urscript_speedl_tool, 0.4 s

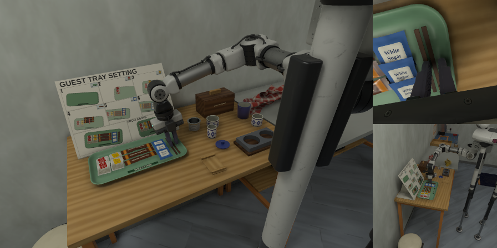R -77 503 692, 15 99 2, 89 -15 43, 13. Base. Camera 523, -3 52 85, 100 5 0

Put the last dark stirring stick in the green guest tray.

speedl(in_tool([-0.046, -0.011, -0.102, 0.07, 0.02, 0.02]), a=5)
rq_move(225)
set_base([0.000, 0.000, 0.000])
